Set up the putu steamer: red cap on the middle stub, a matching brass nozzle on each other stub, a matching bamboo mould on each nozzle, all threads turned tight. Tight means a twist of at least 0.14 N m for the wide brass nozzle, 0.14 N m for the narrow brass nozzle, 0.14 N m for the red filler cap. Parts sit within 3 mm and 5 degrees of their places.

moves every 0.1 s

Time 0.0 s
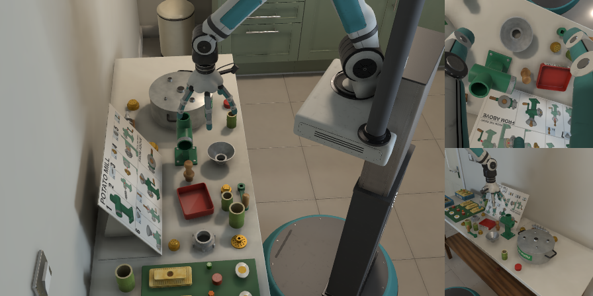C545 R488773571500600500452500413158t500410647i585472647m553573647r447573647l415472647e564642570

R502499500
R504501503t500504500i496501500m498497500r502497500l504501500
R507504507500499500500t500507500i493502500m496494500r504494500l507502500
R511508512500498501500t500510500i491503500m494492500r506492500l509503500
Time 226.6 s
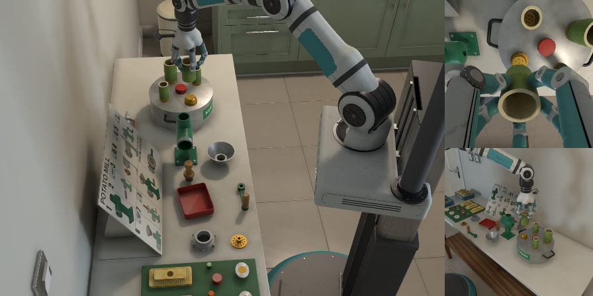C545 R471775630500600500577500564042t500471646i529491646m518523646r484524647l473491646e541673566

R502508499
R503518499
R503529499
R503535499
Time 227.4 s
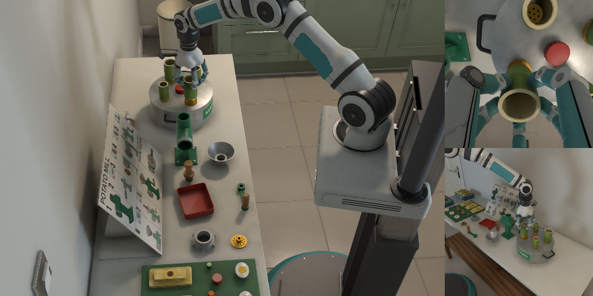C545 R472794630500600499577500564042t500471646i529491646m517524646r483524647l472491646e537682569

R501507499
R501507499
R501508499
R501507499i489505495
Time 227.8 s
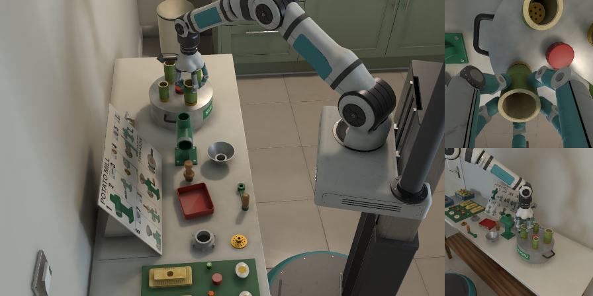C545 R472798630500600500577500564042t500471646i529491646m517524646r483524647l472491646e537684570

R501504499
hold
hold
R501499499
hold
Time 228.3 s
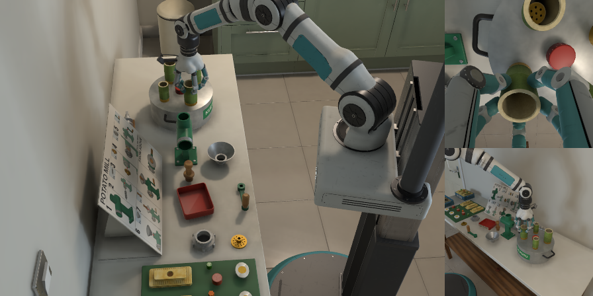C545 R472799630500600500577500564042t500471646i529491646m517524646r483524647l472491646e536684570

hold
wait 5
R501500499500498500500t500506498i493503497m495492497r505493497l508503497
R501500500500497500500t500502499i498501499m498498499r501498499l502501499
R501500500500496500500t500499500i501500500m500501500r500501500l499500500
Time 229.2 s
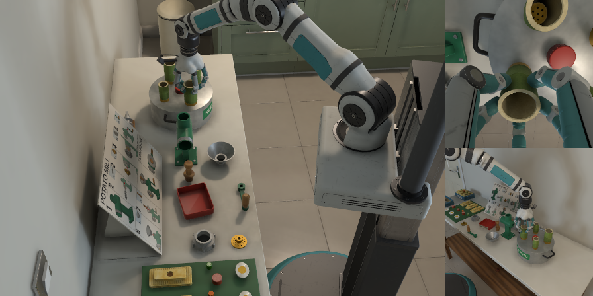C545 R472799630500600500575500566044t500470646i530491646m517524647r483524647l472491646e536684570

R502500499500495500500
R501500499500495500500t500499500m501500500r500501500
R501498499500496500500t500499500i501500500m501500500r499500500l499500500
R501487499t500497500i503499500m502502500r498502500l497499500
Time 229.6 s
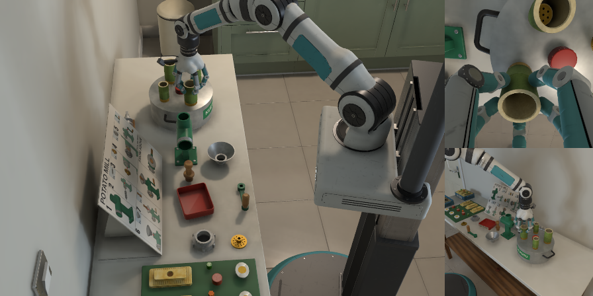C545 R472799630500600500571500571047t500469646i531491646m519525647r482526647l470490647e536684570

R502476499500497500500t500493500i507497500m505507500r495506500l492497500
R503470497500486500500t500490500i510496500m506509500r494509500l490497500
R506471495500473500500i507497500r494507500
R506475494500460500500
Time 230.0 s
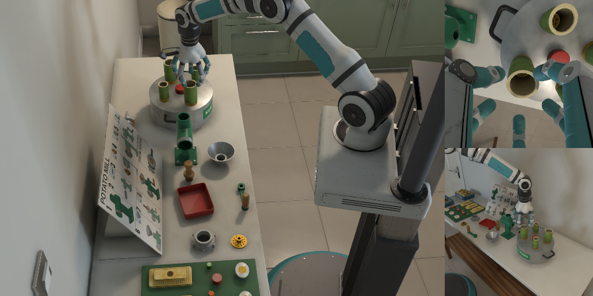C545 R473787629500600500547500588067t500459646i540487646m524534647r476533647l461487647e539677568

R506481495500451500500t500498500l498499500
R506484494500447500500
R507485493500447500500
R508485493500447500500
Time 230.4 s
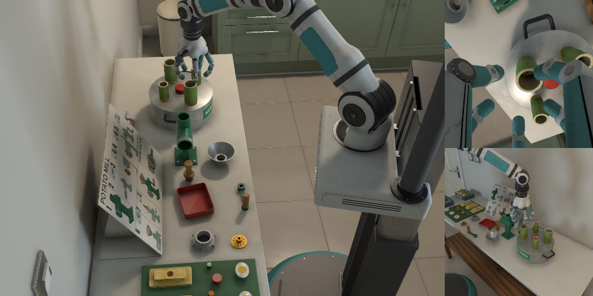C545 R476780626500600500471500596069t500458646i540487646m525534647r475534647l460487647e542671565

R509486493500447500500
R509486492500447500500
R509486492500447500500
R509487492500447499500
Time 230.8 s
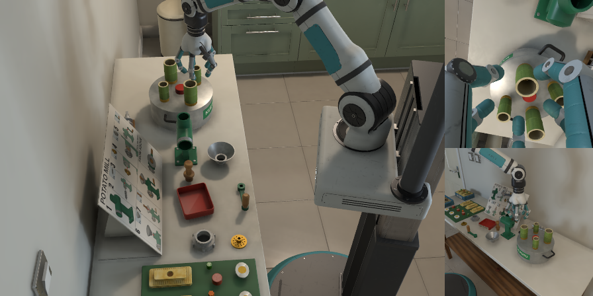C545 R479775623500600500411500545069t500458646i540487646m525534647r475534647l460487647e545665562

R509488492500451499500
R505492494500469500500
hold
R501499500
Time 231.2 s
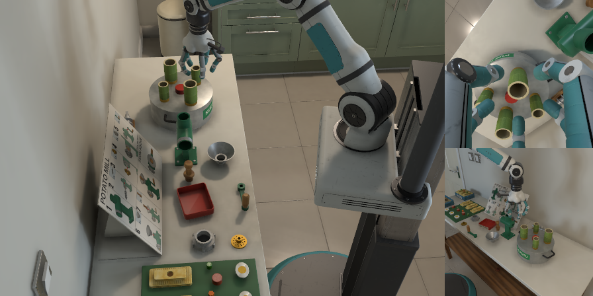C545 R481772621500600500400500510069t500458646i540487646m525534647r475534647l460487647e547662560

hold
R501499500500500500500
R501499499
hold
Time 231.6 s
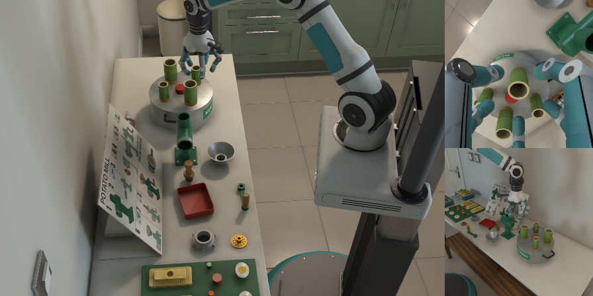C545 R481772621500600500400500510069t500458646i540487646m525534647r475534647l460487647e547662560

hold
hold
hold
hold
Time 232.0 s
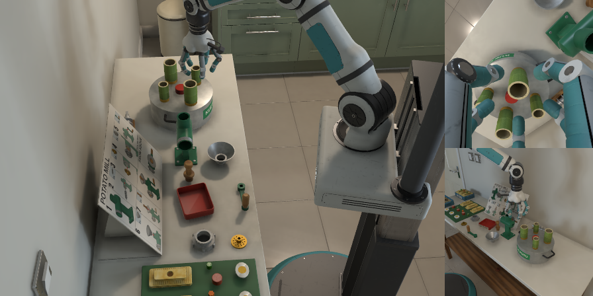C545 R481772621500600500400500510069t500458646i540487646m525534647r475534647l460487647e547662560

hold
hold
hold
hold
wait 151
done
